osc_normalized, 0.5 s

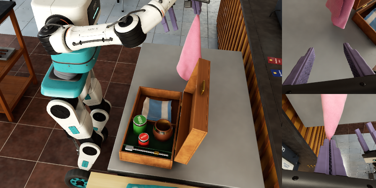R 580 48 404, 22 54 -81, -93 37 0, 2. L 479 225 206, 35 -57 -74, -59 -75 29, 67. Base. Camera 451 -1074 973, -7 72 -69, 99 10 0

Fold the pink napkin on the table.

[0.002, 0.000, 0.002, 0.000, 0.000, 0.000, 0.93, 0.007, -0.446, -0.006, 0.179, -0.328, 0.337, 0.18, 0.000, 0.000, 0.000]
